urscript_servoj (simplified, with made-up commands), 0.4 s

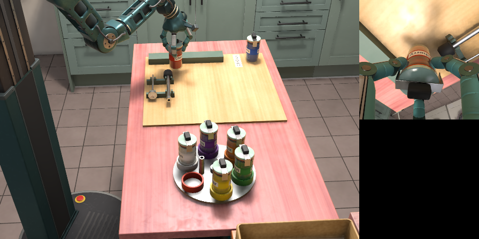R joints -60 23 87 -15 -73 -158, 347 412 112, 0 0 -100, -79 -61 0, 45, tips 0 -30 151, 26 15 151, -28 16 152. Torso joints 812. Base. Camera 721 -1075 962, -19 77 -61, 97 23 -2
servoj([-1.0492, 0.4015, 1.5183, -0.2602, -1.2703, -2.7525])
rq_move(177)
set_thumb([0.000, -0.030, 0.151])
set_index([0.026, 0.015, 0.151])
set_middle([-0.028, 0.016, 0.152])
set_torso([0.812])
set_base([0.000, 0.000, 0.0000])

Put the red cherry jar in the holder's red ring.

servoj([-0.8423, 0.4462, 1.6049, -0.3378, -1.4342, -2.6589])
rq_move(202)
set_thumb([0.000, -0.008, 0.141])
set_index([-0.002, -0.001, 0.135])
set_middle([0.004, -0.002, 0.134])
set_base([0.000, 0.000, 0.0003])
